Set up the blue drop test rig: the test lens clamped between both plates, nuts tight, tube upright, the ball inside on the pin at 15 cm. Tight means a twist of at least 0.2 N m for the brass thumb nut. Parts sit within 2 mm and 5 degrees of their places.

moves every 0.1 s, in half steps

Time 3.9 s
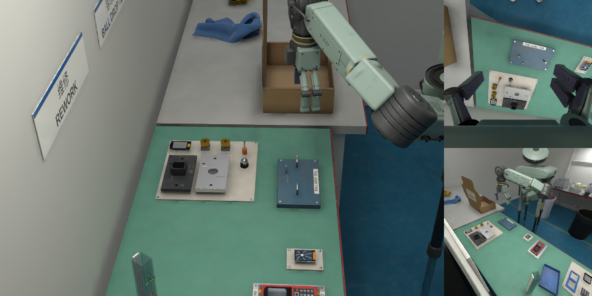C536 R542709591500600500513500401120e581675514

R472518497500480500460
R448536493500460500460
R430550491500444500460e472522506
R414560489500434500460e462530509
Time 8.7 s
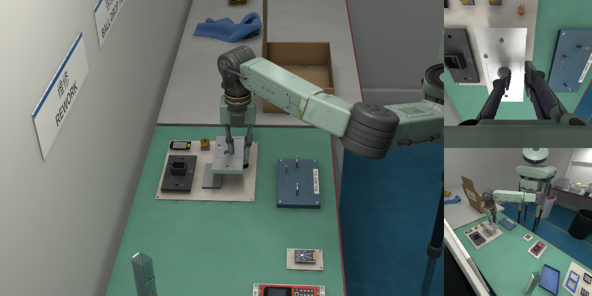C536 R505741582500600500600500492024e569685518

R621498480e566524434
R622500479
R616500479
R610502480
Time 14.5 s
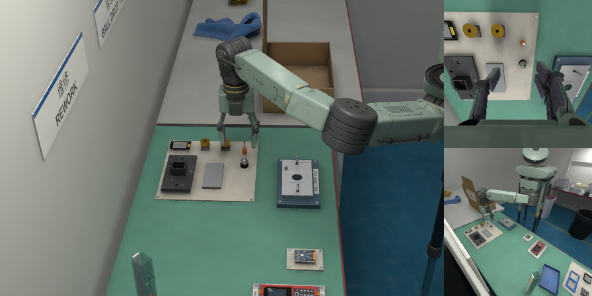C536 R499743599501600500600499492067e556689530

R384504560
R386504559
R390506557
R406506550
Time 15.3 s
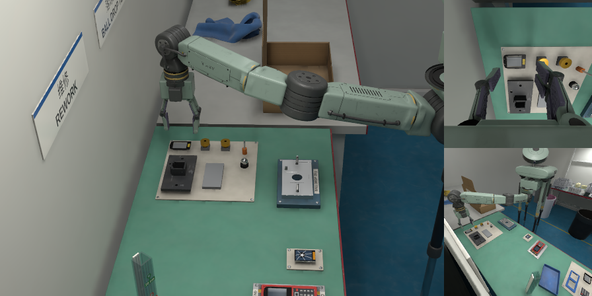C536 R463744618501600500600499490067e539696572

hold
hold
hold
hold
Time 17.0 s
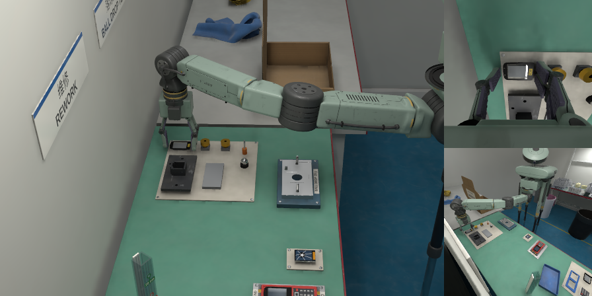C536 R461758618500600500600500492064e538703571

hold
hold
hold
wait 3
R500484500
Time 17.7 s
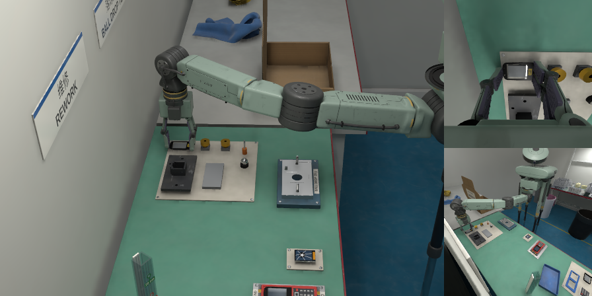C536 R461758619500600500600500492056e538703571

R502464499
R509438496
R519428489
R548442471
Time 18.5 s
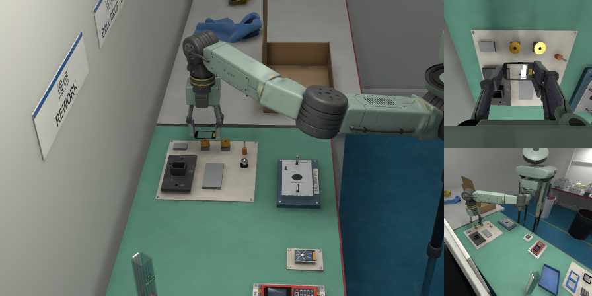C536 R483743606499600500600501492056e548691543

R619502434
R617502435
R617500435
R617500433
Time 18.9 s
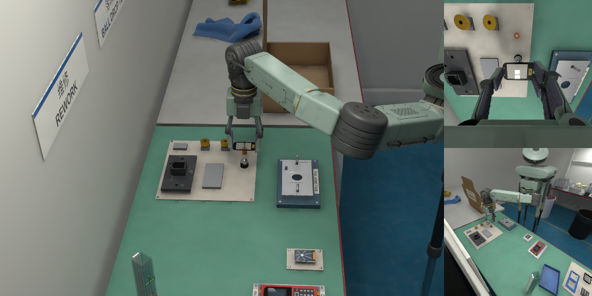C536 R509743592498600500600502492056e565688521

R615502434
R608502439
R595506447
R572522460
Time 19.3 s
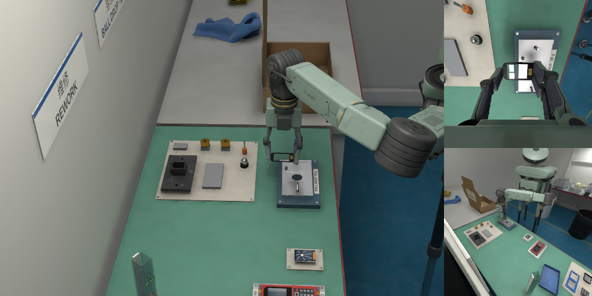C536 R531743579498600500600502492056e584688505

R549536473
R525536486
R509528496
R502516499
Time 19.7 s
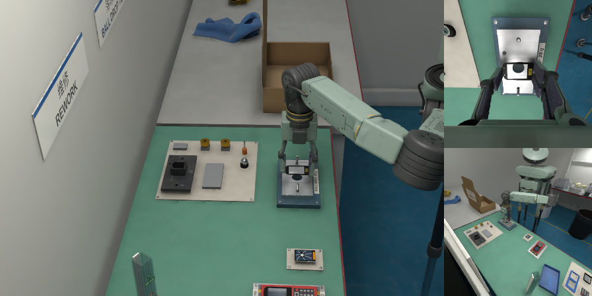C536 R538750575499600500600501492056e590692501

R500506500
hold
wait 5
R501502497
R501504497
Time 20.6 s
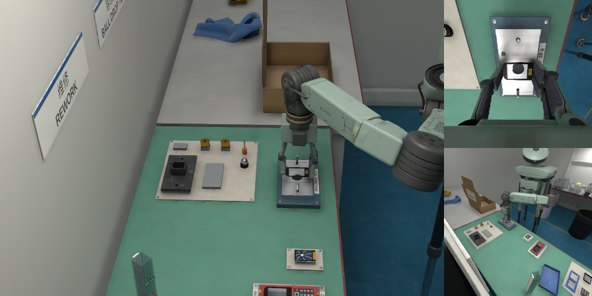C536 R538751575500600500600500492056e590692501

R499508498
R500512500
R501512502
R501510502
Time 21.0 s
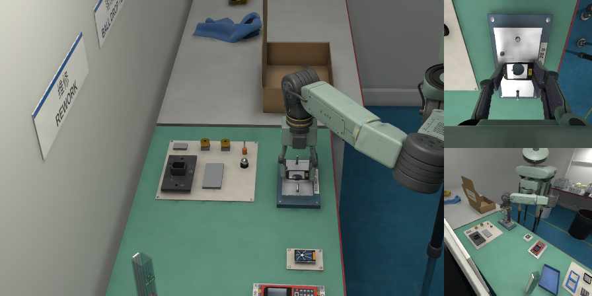C536 R538753575500600500600500492056e589693501

R500506500
hold
hold
R500500500500500500508
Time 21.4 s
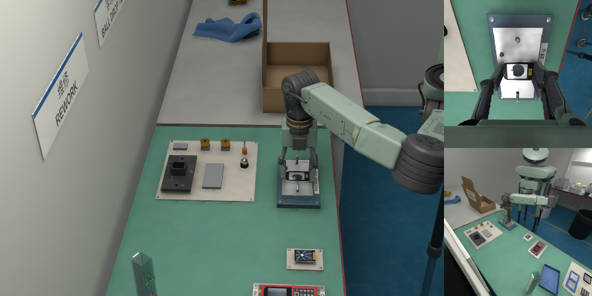C536 R538754575500600500600500492056e589693501

hold
hold
hold
hold
hold
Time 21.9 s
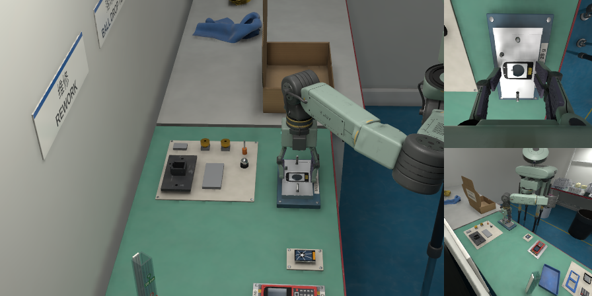C536 R538754575500600500600500492064e589693501

R500486500
R498470501
R489450501
R477444502500500500524
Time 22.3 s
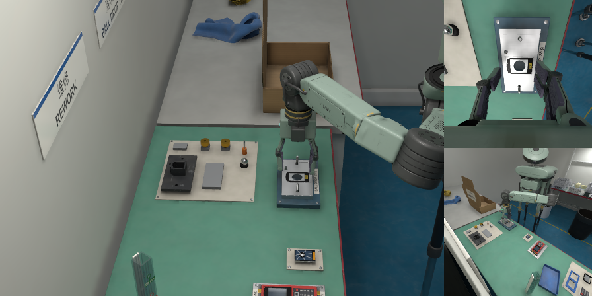C536 R537746575500600500600500492064e590691501

R447458509
R415482515
R393498516
R382504517
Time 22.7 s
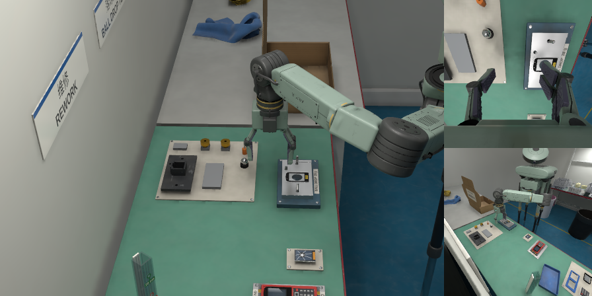C536 R518742578501600500600499492088e579689509

R377504519
R377506519
R374506518
R379506519
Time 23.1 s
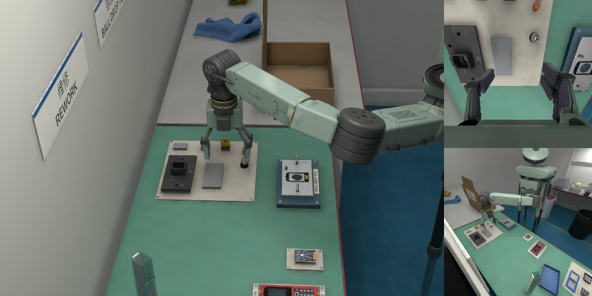C536 R491743582501600500600499492088e562691523

R383504519
R389506518
R406506515
R425504510
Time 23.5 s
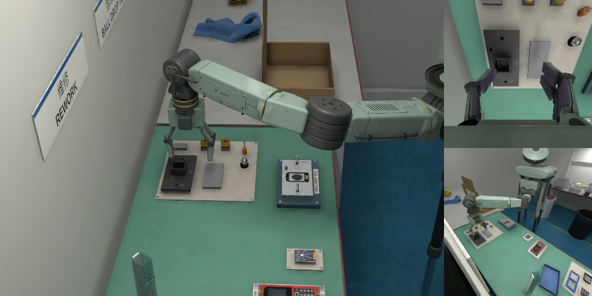C536 R469744586501600500600499492088e548695541

R450502506
R469502503
hold
R496502500
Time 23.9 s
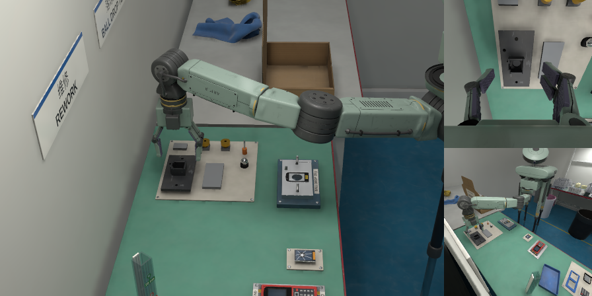C536 R464744587500600500600500492088e545696549

hold
hold
hold
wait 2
R496516500
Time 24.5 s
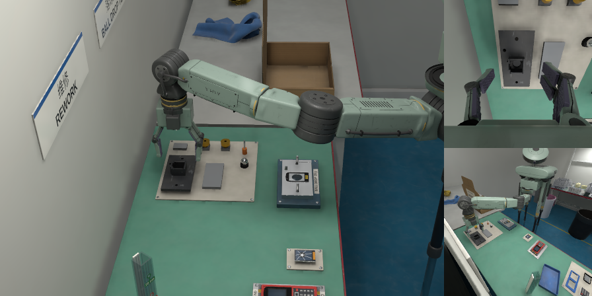C536 R464745587500600500600500492088e545696548

R493534499
R495552498
R498558501
R500548500
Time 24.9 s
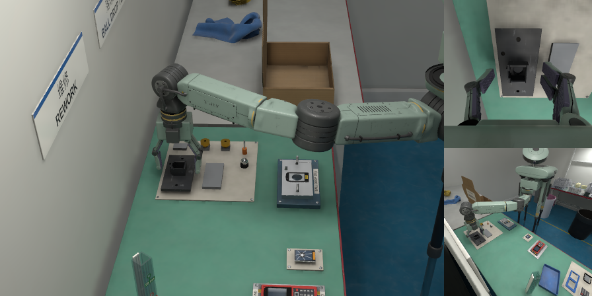C536 R463756587500600500600500492088e544701547

R500530500
R500512500
hold
hold
R500500500500502500475
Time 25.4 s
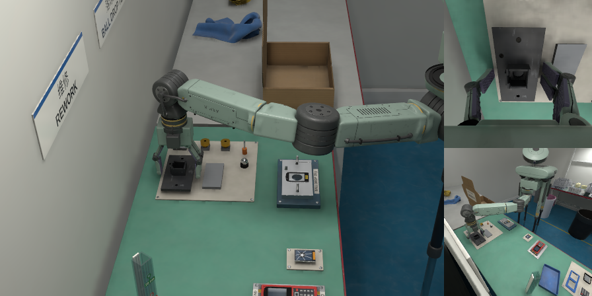C536 R463758587500600500600500492088e544702547

hold
hold
hold
hold
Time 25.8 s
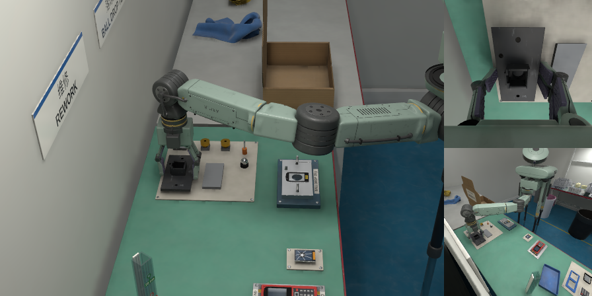C536 R463758587500600500600500491076e544702547

hold
hold
hold
hold
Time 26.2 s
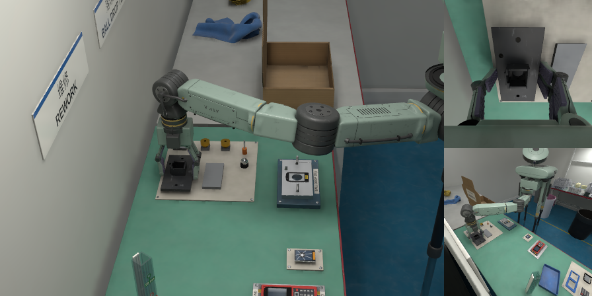C536 R463758587500600500600500491075e544702547

hold
R500484500
R502464499
R506436499
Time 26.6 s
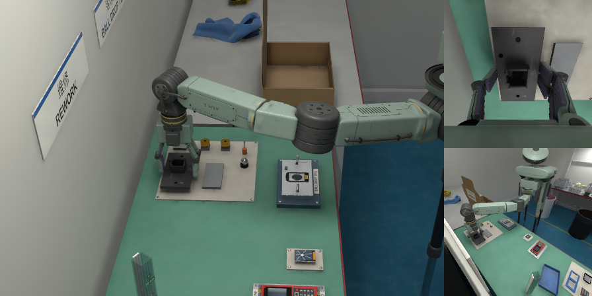C536 R463755586500600500600500491075e544701547

R519422498
R551436492
R585464487
R611486482
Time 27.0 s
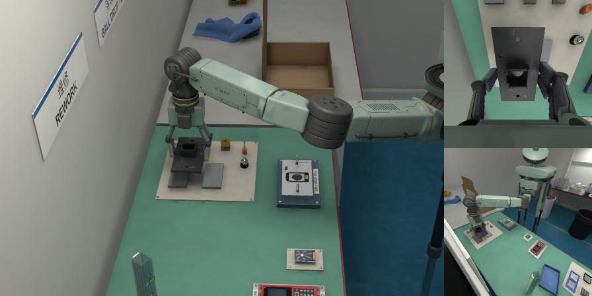C536 R473743585499600500600501491075e550693538

R622494483
R630500482
R632500481
R632500481
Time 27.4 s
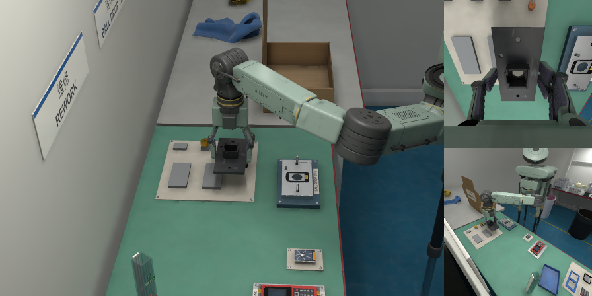C536 R501742581498600500600502491075e566690518

R630500482
R626500482
R616500484
R597508486
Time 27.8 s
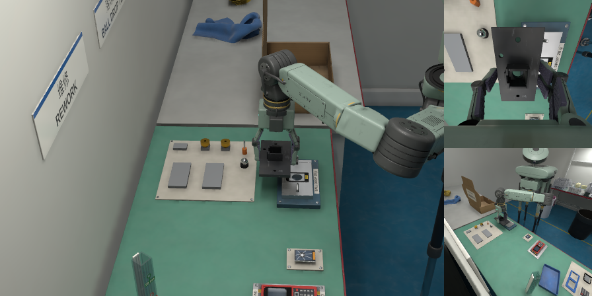C536 R524742577499600500600501491075e583688506

R575516490
R542520496
R517520499
R504514500
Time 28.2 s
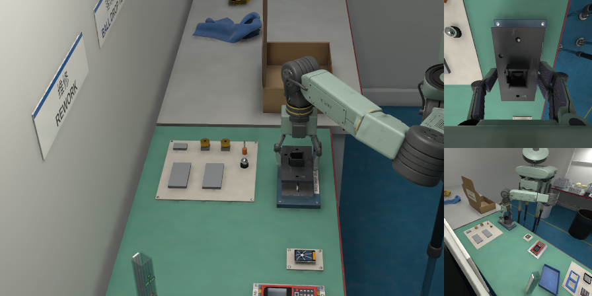C536 R538746576500600500600500491075e590690502

hold
R500498500
hold
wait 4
R501500497500498500500
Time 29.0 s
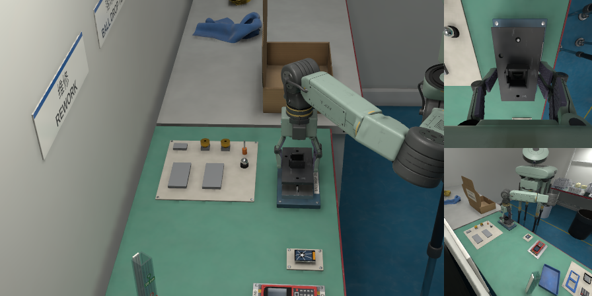C536 R538747576500600500600500491075e590690502

R501504497
R501506497
R500508500
R500510500
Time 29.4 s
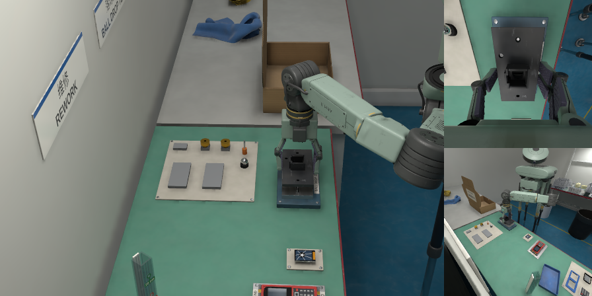C536 R538748575500600500600500492075e590691501

R500510500
R500508500
R500508500
R500508500
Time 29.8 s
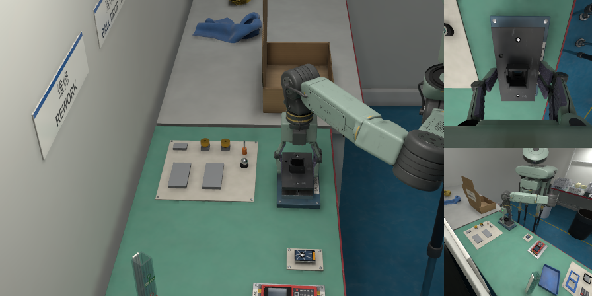C536 R538750575500600500600500492075e590692501

R500508500
R500510500
R500510500
R500508500
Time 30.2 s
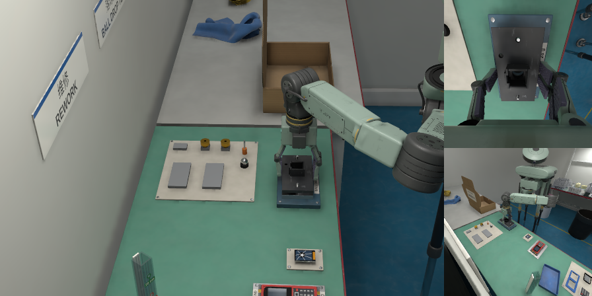C536 R538753575500600500600500492075e589693501

R498506501
R499506503
R499504503
hold
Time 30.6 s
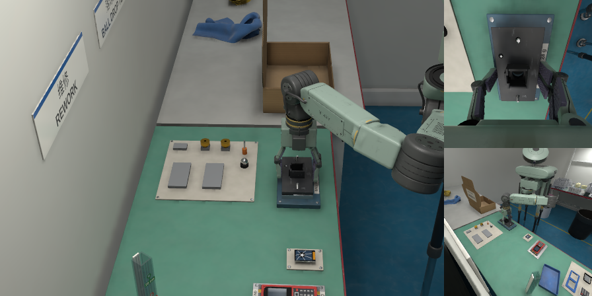C536 R538754575500600500600500492075e589693501

R500500500
hold
hold
R500500500500500500512
hold
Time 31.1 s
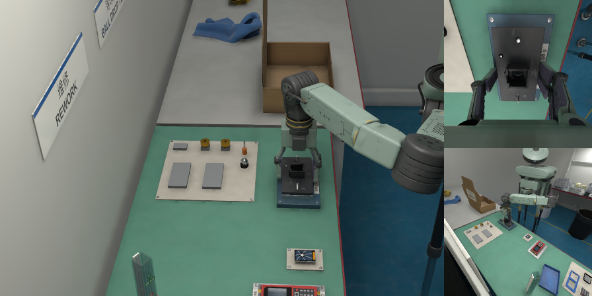C536 R538755575500600500600500492077e589693501

hold
hold
hold
hold
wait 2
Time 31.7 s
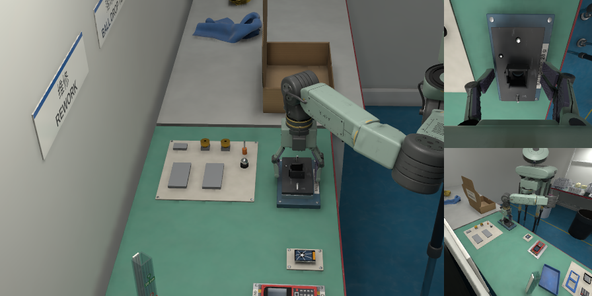C536 R538755575500600500600500492087e589693501

R500486500
R498468501500498500500
R493448508500492500500
R482440517500484500460
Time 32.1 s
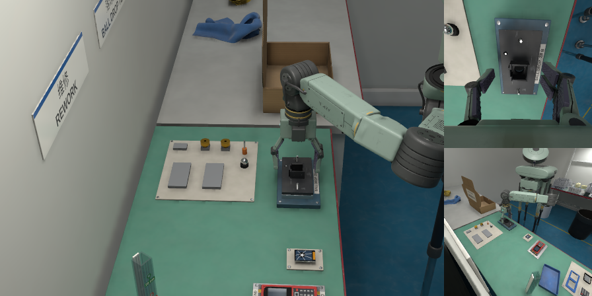C536 R537746576500600500600500496087e589690502

R458456537500464500460e454474534
R436484558502444499460e424492550
R421500572500430500460e413490564
R416504576500424500462e409504571
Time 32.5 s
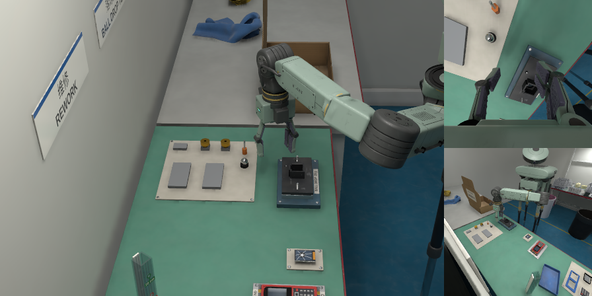C536 R523743589500600500592500538063e575686512

R414504577501424502500e414508575
R413506578501422502500e423498582
R416506576499424503500
R421506572501428502500
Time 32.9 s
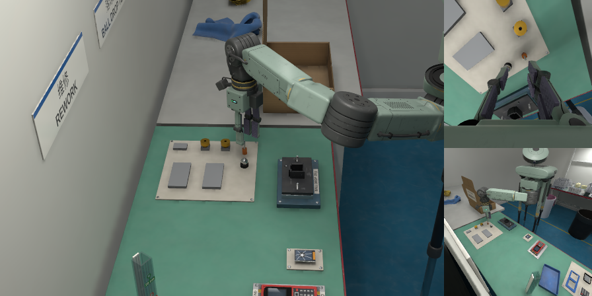C536 R505744606501600500557500582038e558686530

R430504563501438502500e448518573
R445504548501452502500e456528558
R462504533501466502500e474516539
R478502519499480503500
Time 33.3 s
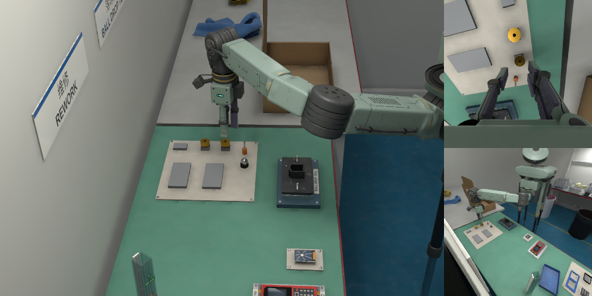C536 R494744615501600500528500596038e549689543

R489500510
R496500502501498502500
hold
hold
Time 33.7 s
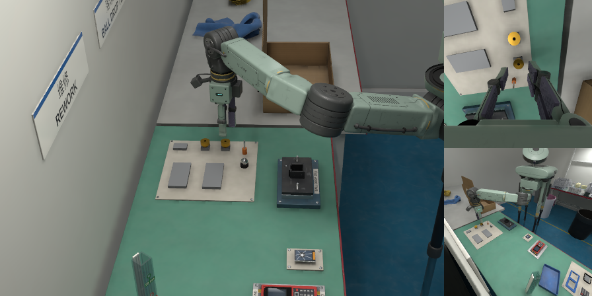C536 R493744616500600500525500597038e549689544

hold
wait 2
R500516500
R499532503
R499546503
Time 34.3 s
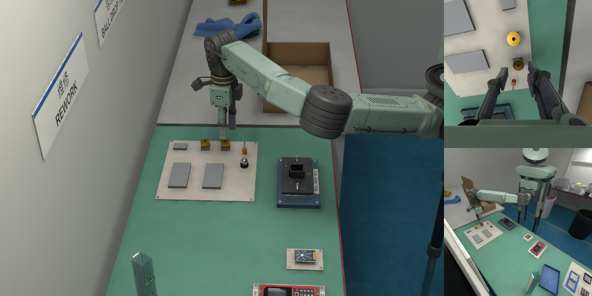C536 R493748616500600500526500597038e548690544

R499548503
R500540500
R500524500
R500510500
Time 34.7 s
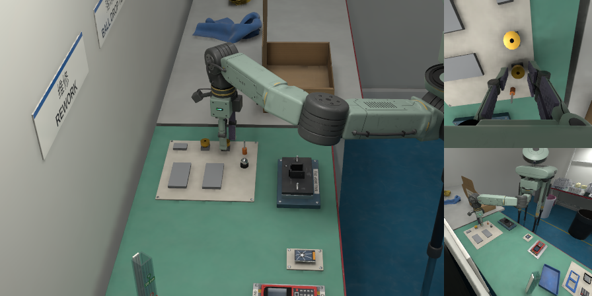C536 R493756616500600500526500597038e547694544

hold
hold
R500500500500500500481
hold
hold
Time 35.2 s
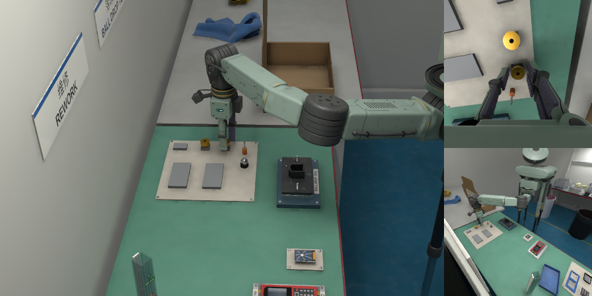C536 R493756616500600500526500597032e547694544

hold
hold
hold
hold
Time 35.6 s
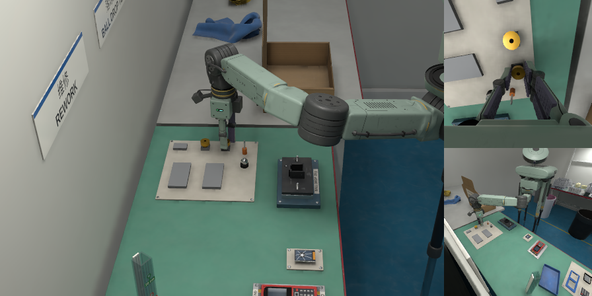C536 R493756616500600500526500597024e547694544

hold
R500486500
R499468498
R503444497500496500500
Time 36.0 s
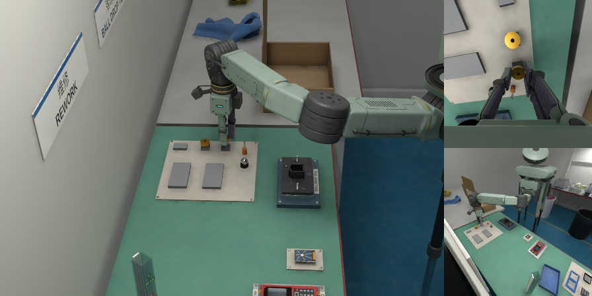C536 R493753616500600500526500597024e548693544

R508428490500488500500
R525438469500468500500
R542464448500444500500e538472449
R556484430499426498500e543496427
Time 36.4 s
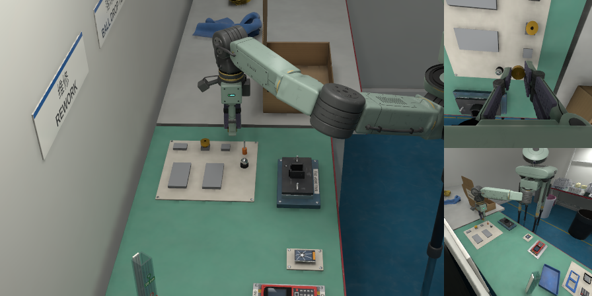C536 R500740608499600500495500600024e553685538

R560494424501418497500e552500421
R562500421501414497500e557510419
R564500420499414498500e563508422
R566502419499412498500e573494429
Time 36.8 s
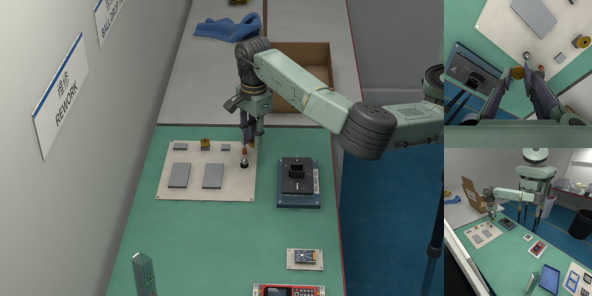C536 R512740593499600500443499582024e566687520

R565502421501414497500e575500433
R564500420501414497500e576510436
R562500421499414498500e586498443
R561502423499416498500e593486453
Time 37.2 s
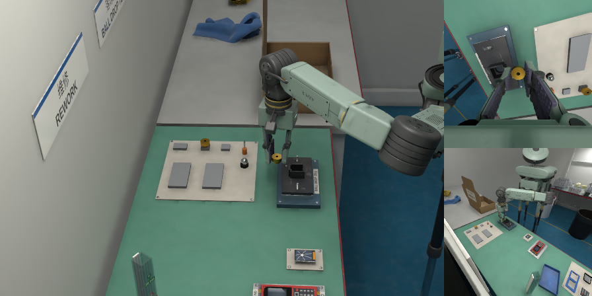C536 R527740573499600500403499523024e584686506

R558502429499420498500e592482462
R546508441501436497500
R534516455499452498500
R521520475500472500500
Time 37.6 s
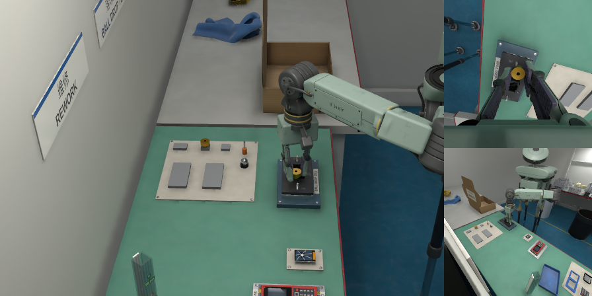C536 R536743562500600500402500479024e601683500

R507520490500490500500
R501514497
hold
hold
hold
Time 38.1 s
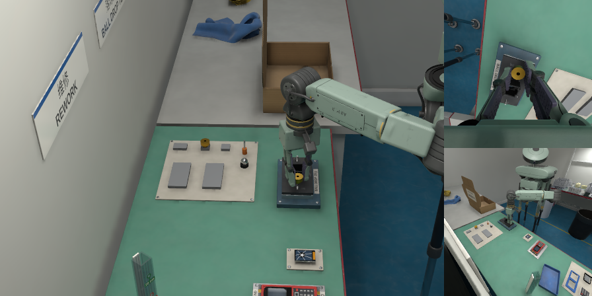C536 R537745561500600500403500478024e603684499

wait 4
R501500502
R501504502
R501508502
R501510502
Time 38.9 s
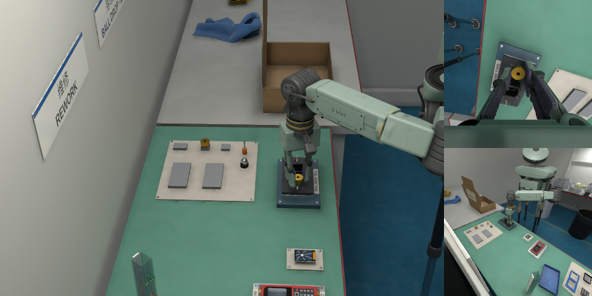C536 R537746562500600500403500478024e602684499

R500510500
R500508500
R500510500
R500510500
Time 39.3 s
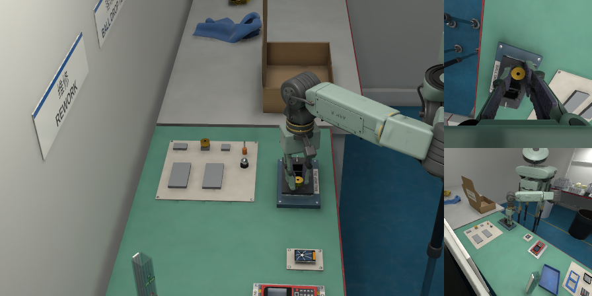C536 R537748562500600500403500478024e602685499

R500510500
R500506500
hold
R500500500
